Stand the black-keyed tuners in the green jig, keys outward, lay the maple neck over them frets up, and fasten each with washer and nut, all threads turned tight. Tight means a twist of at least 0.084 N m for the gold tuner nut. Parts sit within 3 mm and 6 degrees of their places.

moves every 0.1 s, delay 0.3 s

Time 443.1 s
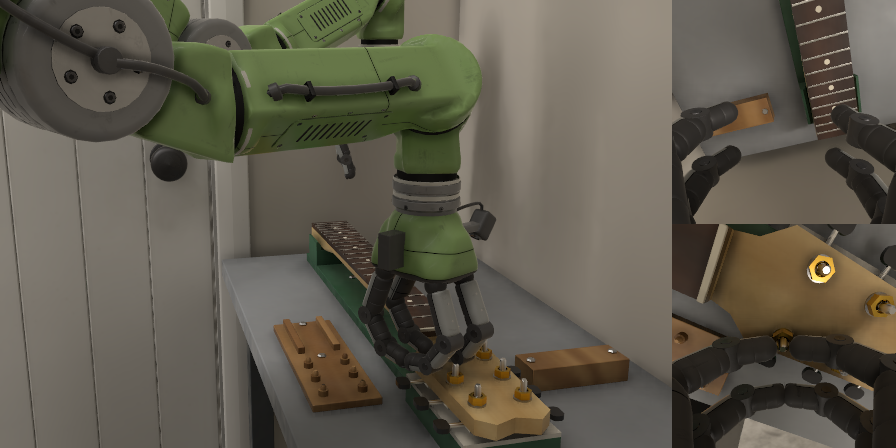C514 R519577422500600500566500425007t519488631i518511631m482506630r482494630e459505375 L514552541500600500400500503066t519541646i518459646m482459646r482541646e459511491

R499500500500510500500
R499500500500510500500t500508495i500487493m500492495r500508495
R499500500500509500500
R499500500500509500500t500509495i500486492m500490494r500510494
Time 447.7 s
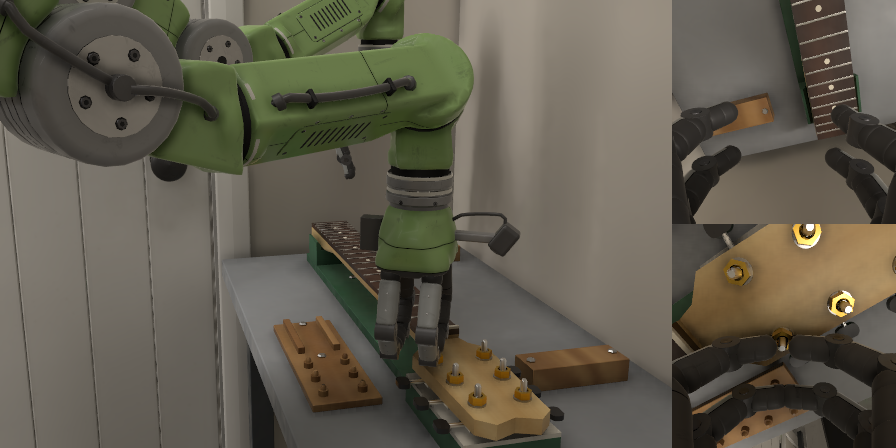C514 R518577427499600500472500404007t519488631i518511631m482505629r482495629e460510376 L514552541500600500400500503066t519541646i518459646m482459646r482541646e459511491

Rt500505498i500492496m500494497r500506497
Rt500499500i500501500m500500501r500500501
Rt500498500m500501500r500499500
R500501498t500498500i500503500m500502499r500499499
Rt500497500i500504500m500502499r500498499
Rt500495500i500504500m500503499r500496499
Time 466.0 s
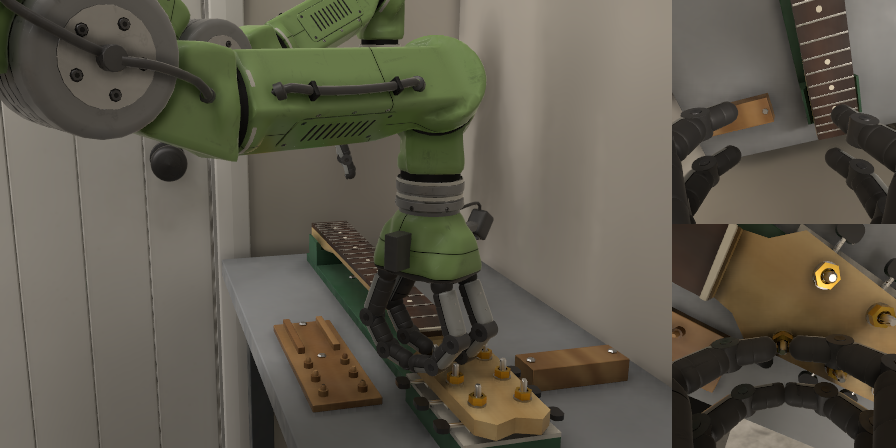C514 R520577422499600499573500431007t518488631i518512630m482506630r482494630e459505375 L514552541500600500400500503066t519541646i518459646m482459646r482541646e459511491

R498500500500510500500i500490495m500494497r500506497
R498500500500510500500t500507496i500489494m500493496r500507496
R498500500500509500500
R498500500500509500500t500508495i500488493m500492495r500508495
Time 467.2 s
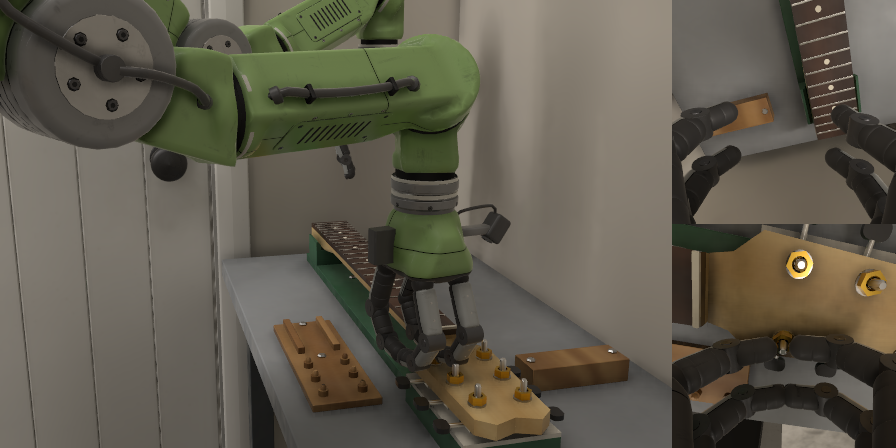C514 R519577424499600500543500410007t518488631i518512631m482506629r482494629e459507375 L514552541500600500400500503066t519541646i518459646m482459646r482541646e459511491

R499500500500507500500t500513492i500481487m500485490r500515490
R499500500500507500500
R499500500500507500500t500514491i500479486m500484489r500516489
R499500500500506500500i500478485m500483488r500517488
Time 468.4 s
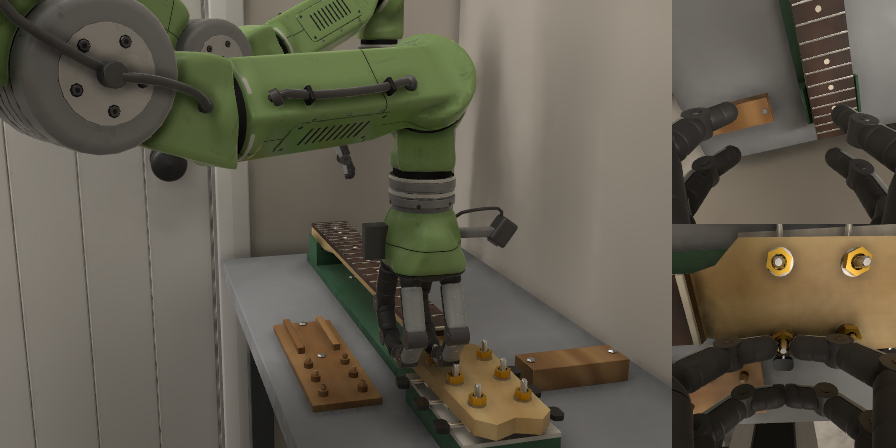C514 R518577425500600500523500403007t519489631i518512631m482506629r482494629e459508376 L514552541500600500400500503066t519541646i518459646m482459646r482541646e459511491

R500500499500501500500
R500500499500503500500
R500500499500505500500
R500500499500505500500
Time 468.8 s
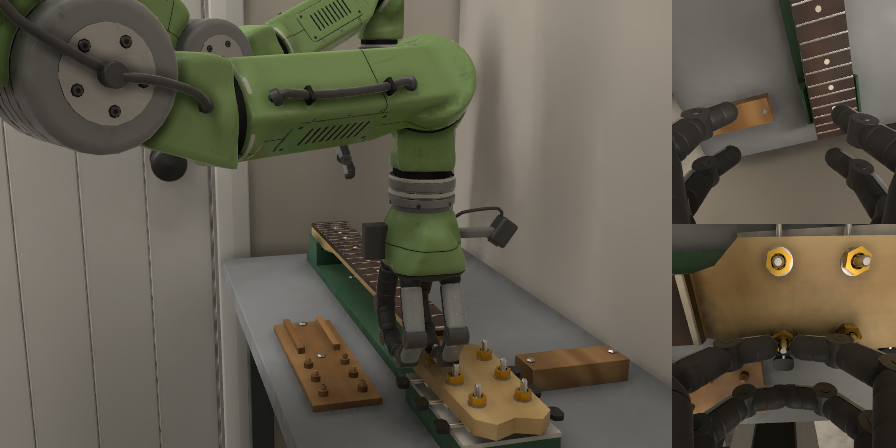C514 R518577425500600500522500402007t519489631i518512631m482505629r482495629e459508376 L514552541500600500400500503066t519541646i518459646m482459646r482541646e459511491

R500500499500505500500
R500500500500506500500
R500500500500506500500
R500500499500506500500
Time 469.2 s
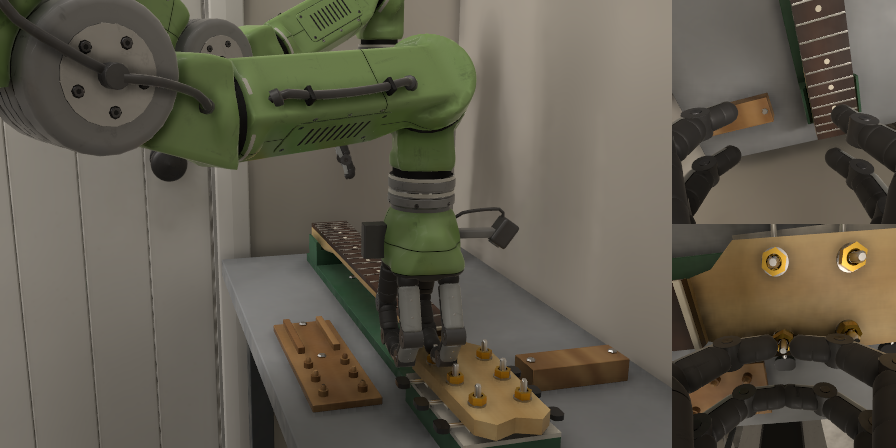C514 R518577425499600500517500401007t519489631i518512631m482505629r482495629e459508376 L514552541500600500400500503066t519541646i518459646m482459646r482541646e459511491

hold
hold
Rt499513491i501479486m500484489r500516489
Rt500505497i500492496m500494497r500506497
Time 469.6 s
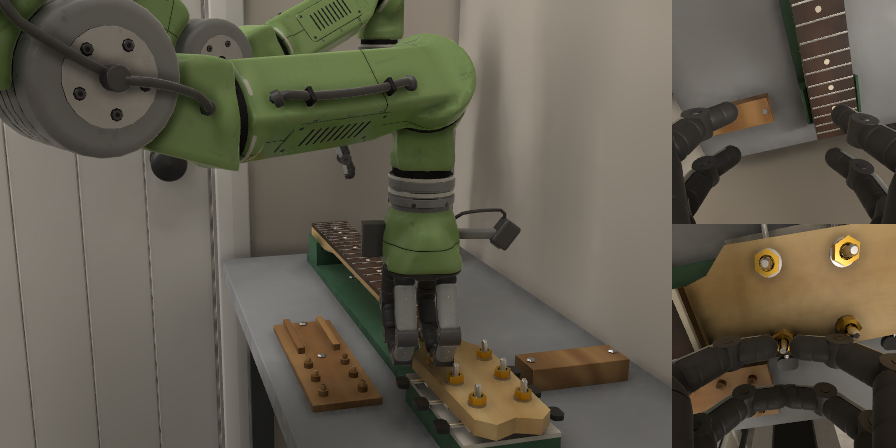C514 R518577425499600500510500400007t519489631i518512631m482505629r482495629e459508376 L514552541500600500400500503066t519541646i518459646m482459646r482541646e459511491

Rt500499500i500501500m500500501r500500501
Rt500498500m500501500r500499500
Rt500498500i500503500m500501499r500498499
R499500499t500497500i500504500m500502499r500498499
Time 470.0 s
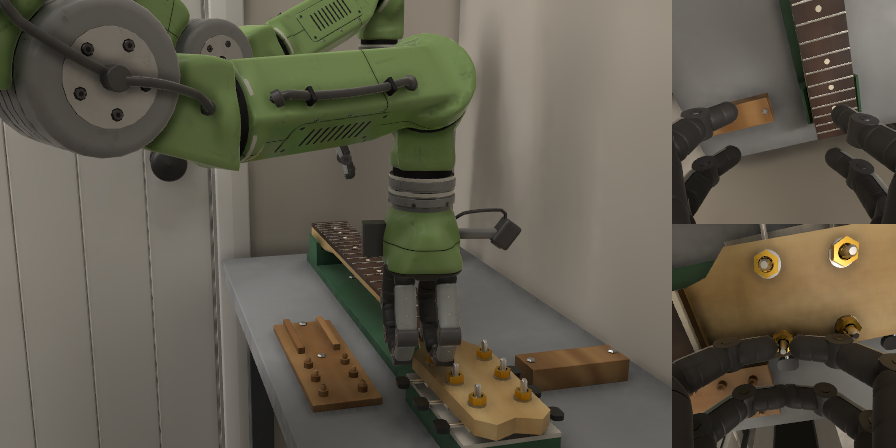C514 R518577425499600500509500400007t519489631i518512631m482506630r482495629e459508376 L514552541500600500400500503066t519541646i518459646m482459646r482541646e459511491

Rt500496500i500504500m500506500r500495500
Rt500498500i500502500m500506501r500494501
Ri500501500m500506501r500494501
Rt500501500
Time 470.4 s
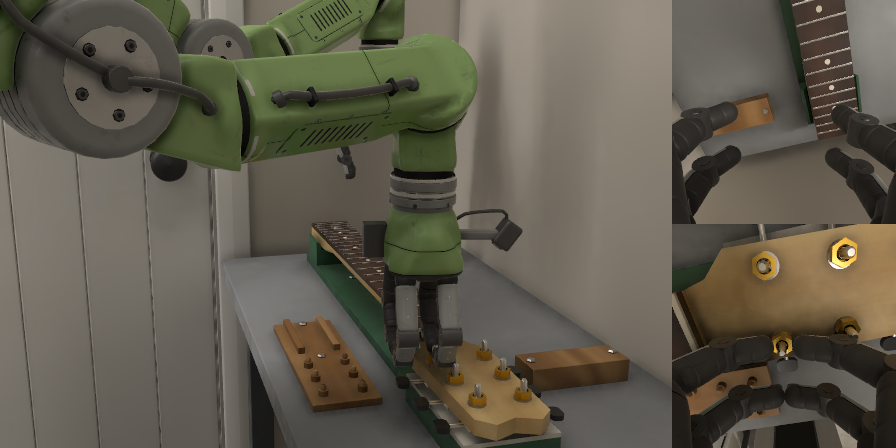C514 R518577425499600500508500400012t519486631i518514631m482508629r482492629e459508376 L514552541500600500400500503066t519541646i518459646m482459646r482541646e459511491

Rt500501499
R499497499i500500499
R499493499
R500488497501497500500
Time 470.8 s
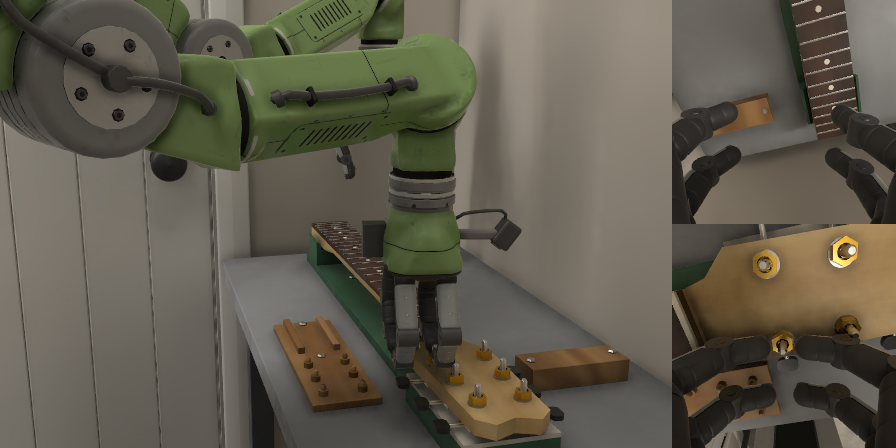C514 R518577425499600500508500400015t519485631i518515631m482514630r482486630e459508376 L514552541500600500400500503066t519541646i518459646m482459646r482541646e459511491

R501484494501492500500
R503485483500478500500
R507489473500465500500
R508500471500462500500
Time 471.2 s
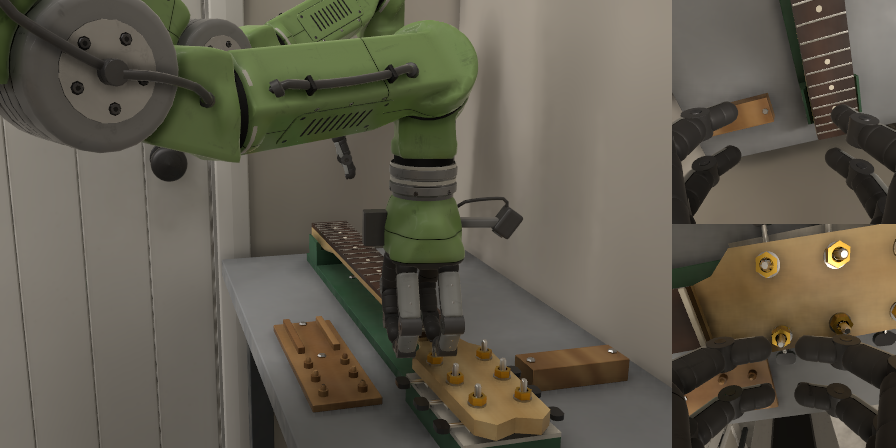C514 R518574424499600500512500401014t519485630i518515630m482515630r482486630e459507375 L514552541500600500400500503066t519541646i518459646m482459646r482541646e459511491

R507509475500467500500
R504514486499480500500
R501514495
R500511499500499499500
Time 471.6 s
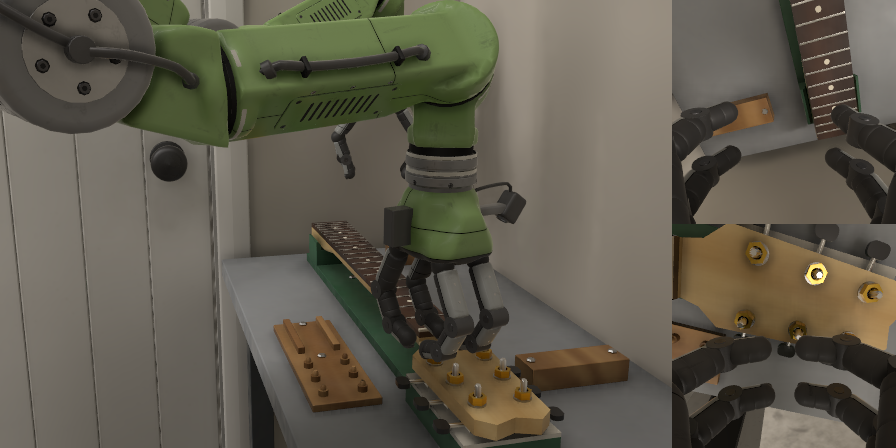C514 R521571414499600500557501418014t519485630i518515630m482515630r482486630e457504373 L514552541500600500400500503066t519541646i518459646m482459646r482541646e459511491

R499507500
R498503500
hold
hold
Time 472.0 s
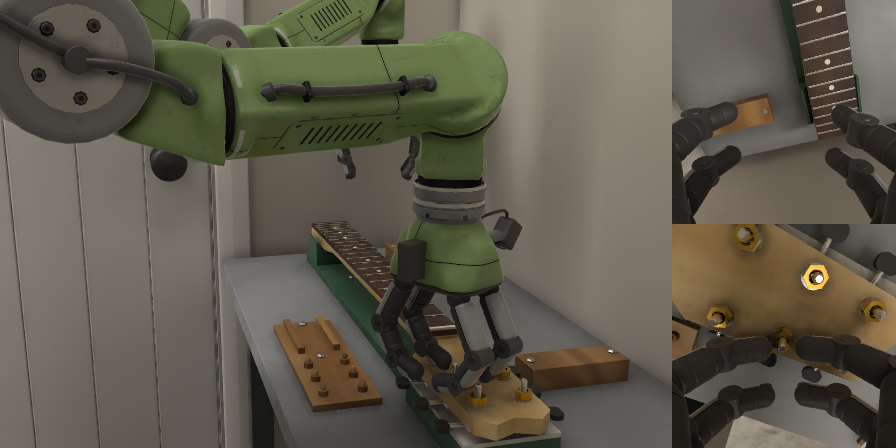C514 R522577412499600500566500425014t519485630i518515630m482515630r482486630e457505372 L514552541500600500400500503066t519541646i518459646m482459646r482541646e459511491

hold
Rt500505500i500495500m500495500r500505500
hold
Rm500495500
Rt500504500i500501500m500495500r500505500
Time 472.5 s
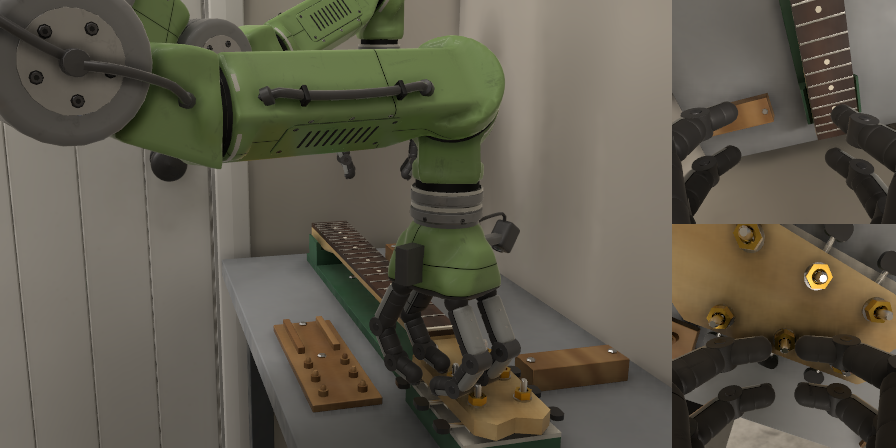C514 R522577412500600500566500425014t519485630i518515630m482515630r482486630e457506372 L514552541500600500400500503066t519541646i518459646m482459646r482541646e459511491

Rt500499500m500495500r500505500
Rm500495500
Rt500502498i500494498m500496498r500503498
Rt500510494i500485492m500488491r500512491
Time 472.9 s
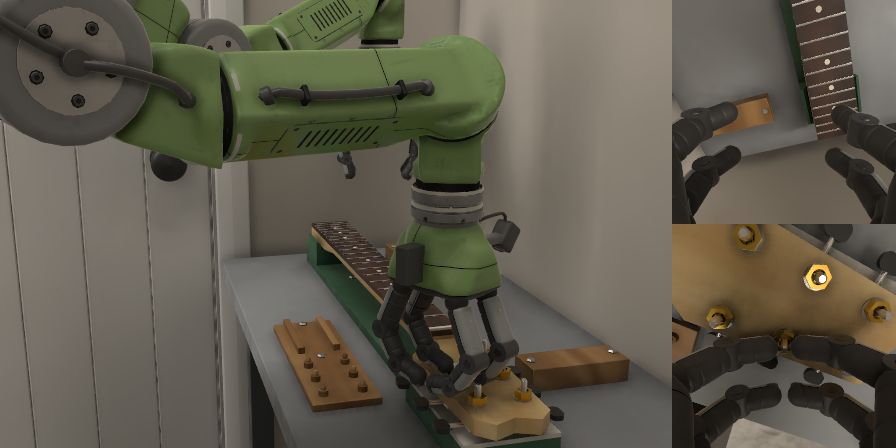C514 R522577412500600500566500425008t519489631i518513631m482509631r482491630e457506372 L514552541500600500400500503066t519541646i518459646m482459646r482541646e459511491

Rt500516490i500477485m500480484r500520484
Rt500517488i500475482m500479483r500521483
R499500499500503500500r500521485
R499500500500509500500
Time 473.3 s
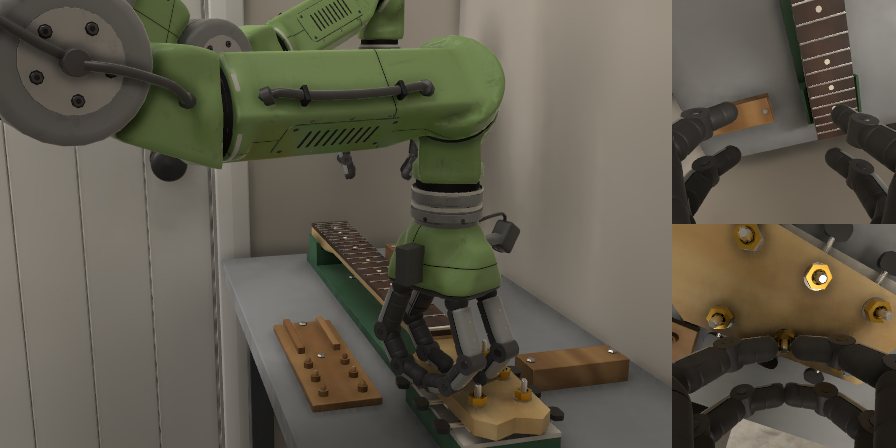C514 R522577412500600500566500425007t519489630i518512631m482506630r482494630e457506372 L514552541500600500400500503066t519541646i518459646m482459646r482541646e459511491

R498500501500517500500
R498500502500524500500
R498500503500528500500
R498500503500529500500
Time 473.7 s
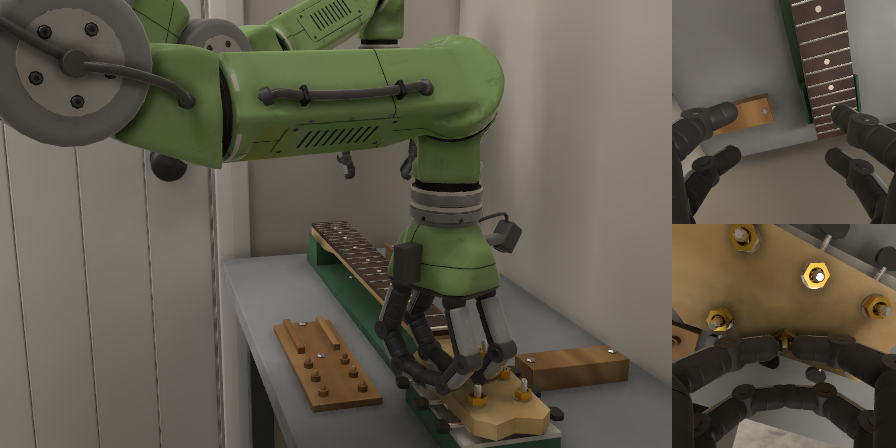C514 R522577412500600500561500421007t519490631i518513631m482505629r482495629e457506372 L514552541500600500400500503066t519541646i518459646m482459646r482541646e459511491

R499500502500527500500
R499500502500523500500
R499500501500521500500
R500500501500519500500
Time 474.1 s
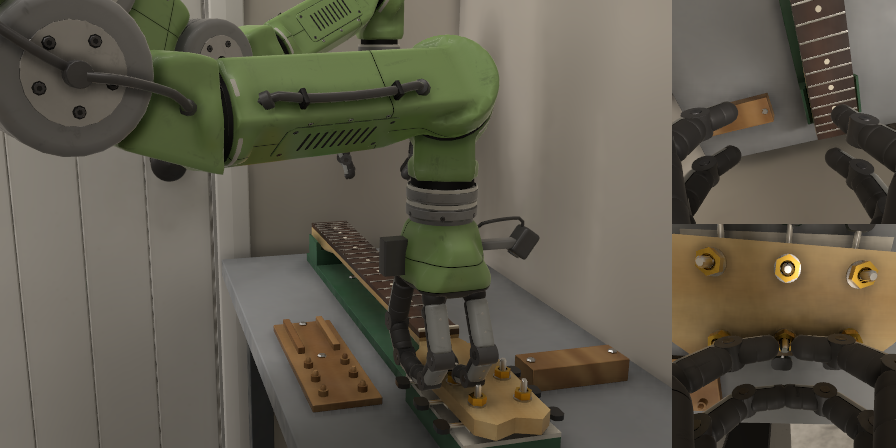C514 R521577414500600500525500403007t519490631i518513631m482505629r482495629e457507373 L514552541500600500400500503066t519541646i518459646m482459646r482541646e459511491

R500500501500516500500
R500500500500514500500
R500500500500513500500
R500500500500512500500
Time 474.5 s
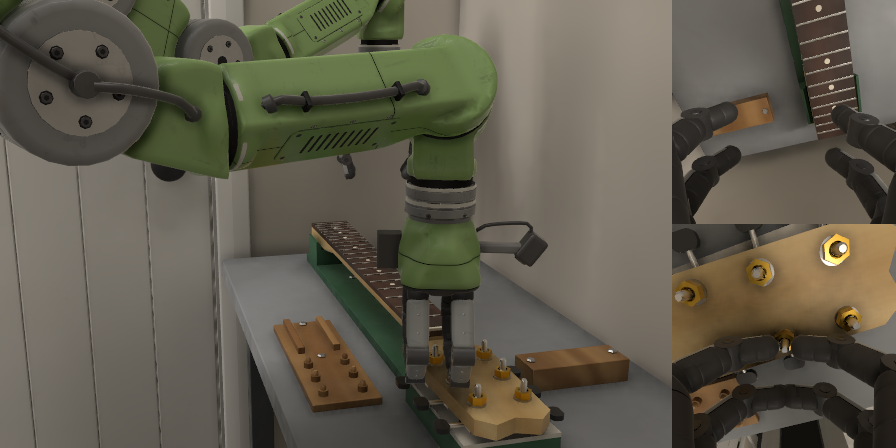C514 R521577416499600500493500400007t519490631i518513631m482505629r482495629e457509373 L514552541500600500400500503066t519541646i518459646m482459646r482541646e459511491

R500500499500509500500
hold
R499500498
hold
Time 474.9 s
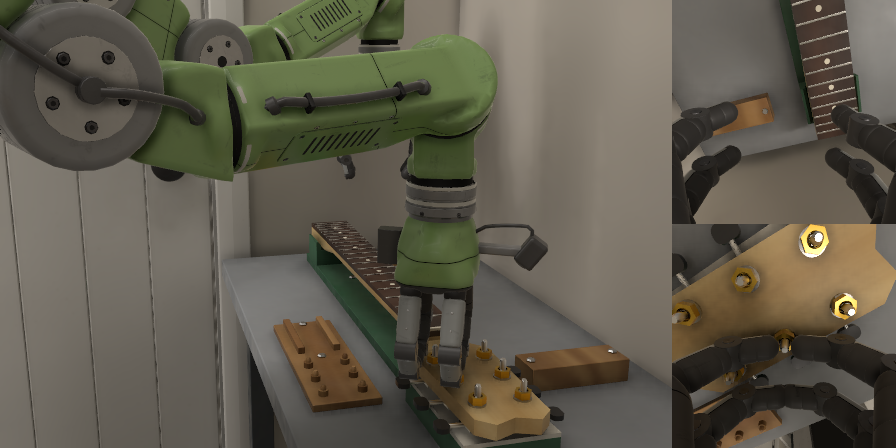C514 R521577416499600500473500404007t519490631i518513631m482505629r482495629e458510373 L514552541500600500400500503066t519541646i518459646m482459646r482541646e459511491

hold
Rt500509494i500486492m500488493r500511493
Rt500501500i500499500m500499500r500501500
Rt500499500i500501500m500501500r500499500
Rt500498500i500502500m500501500r500499500
Rt500497500i500503500m500502499r500499499
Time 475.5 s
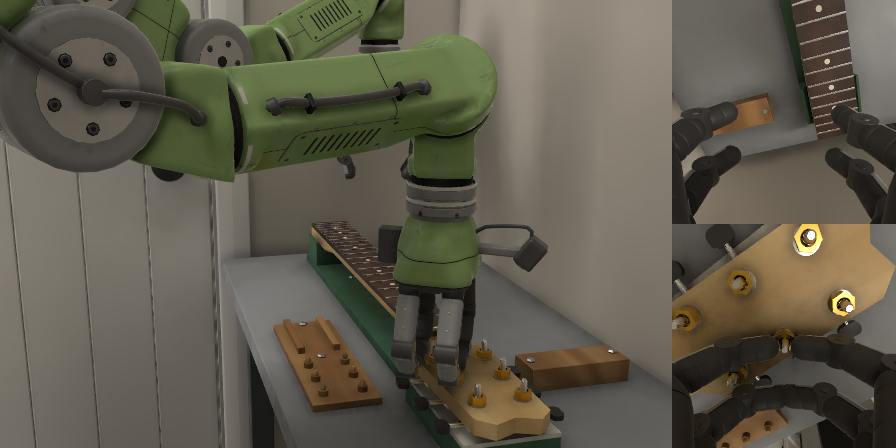C514 R521577417499600500470499405007t519489631i518512631m482505629r482495629e458510373 L514552541500600500400500503066t519541646i518459646m482459646r482541646e459511491

Rt500497500i500504500m500502499r500498499
Rt500495500m500503500r500497500
Rt500498500i500501500m500505501r500494501
Ri500499500m500505501
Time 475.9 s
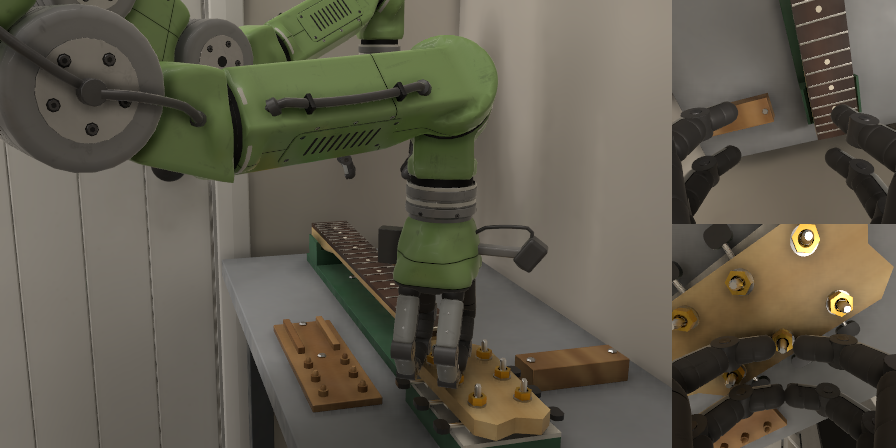C514 R521577416499600500470499405010t519487631i518514631m482507630r482493629e458510373 L514552541500600500400500503066t519541646i518459646m482459646r482541646e459511491

Rt500501500m500504501r500496501
R499499499501497500500m500503501
R499498498501491500500i500499499
R499497496500481500500r500499500
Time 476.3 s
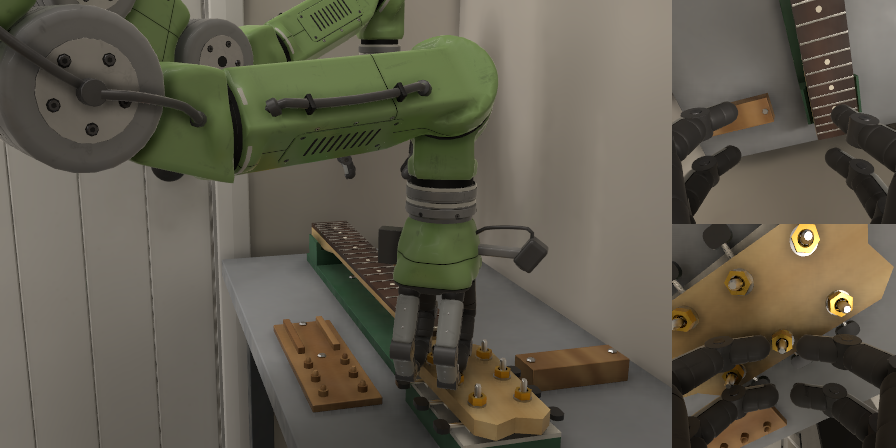C514 R521577416499600500470499405016t519484631i518516631m482512630r482487630e458510373 L514552541500600500400500503066t519541646i518459646m482459646r482541646e459511491

R499498494500470500500r500499501
R500499493500462499500
R500500492500458499500
R501500493500459500500
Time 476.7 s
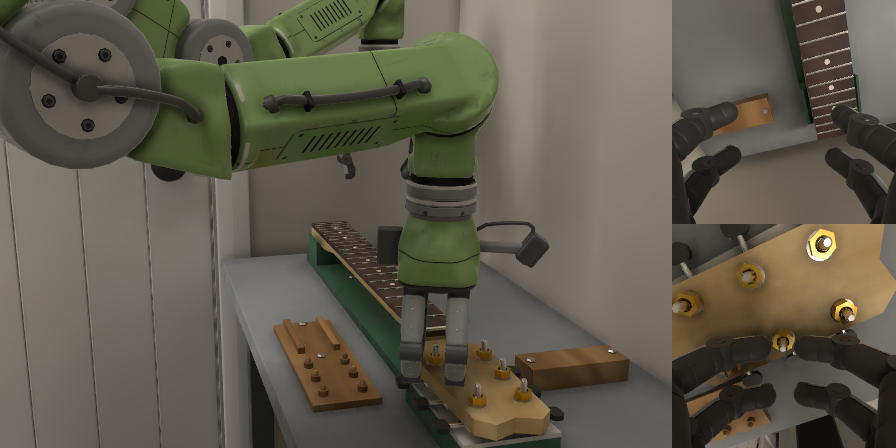C514 R521577415499600500491500400014t519485631i518515630m482514631r482486630e457509373 L514552541500600500400500503066t519541646i518459646m482459646r482541646e459511491

R501501494500465501500i500501501
R502500496500474500500
R500501497500483500500
R500501498500491500500
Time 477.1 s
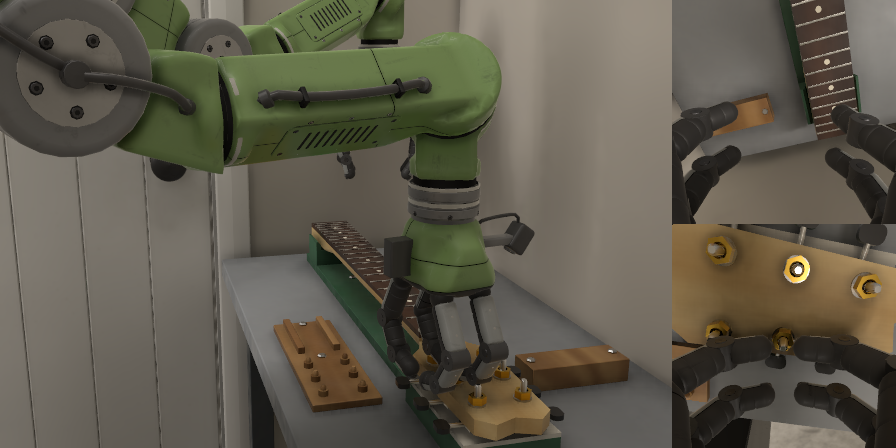C514 R522577413500600500544500410013t519485631i518514630m482514631r482485631e456507372 L514552541500600500400500503066t519541646i518459646m482459646r482541646e459511491

hold
hold
hold
Rt500506500i500495500m500495500r500505500
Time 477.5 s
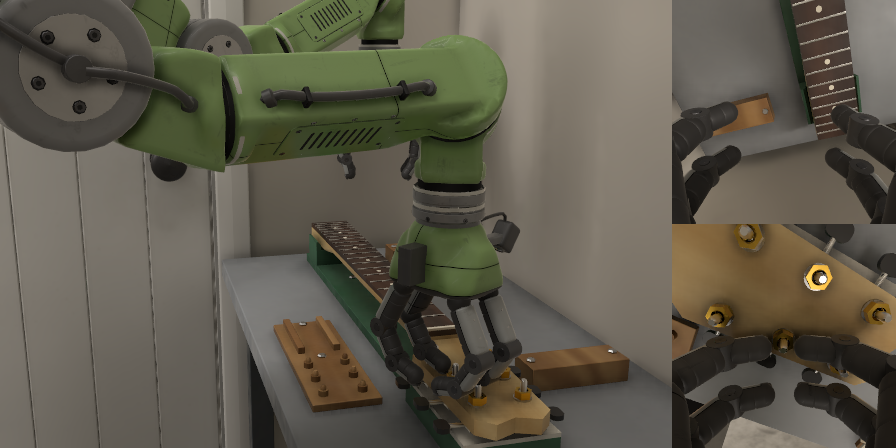C514 R522577412499600499568500426014t519485631i518515631m482514631r482485631e457506372 L514552541500600500400500503066t519541646i518459646m482459646r482541646e459511491

hold
Ri500495500m500495500r500505500
R499500499t500499500i500499500m500495500r500505500
Rt500499499i500499499m500495500r500505500
Rt500501498i500498498m500499499r500501499
Rt500507496i500489494m500492494r500508494
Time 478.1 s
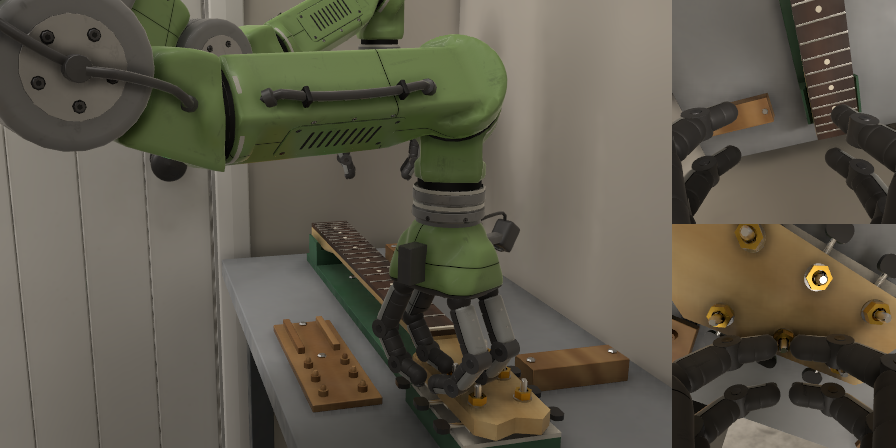C514 R522577412499600500567500426007t519489632i518512632m482510631r482490631e457506372 L514552541500600500400500503066t519541646i518459646m482459646r482541646e459511491

Rt499513492i500481487m500484487r500516487
Rt499517488i500475482m500479483r500521483
hold
R499500499500501500500t501517488i500474481m500480486r500520485
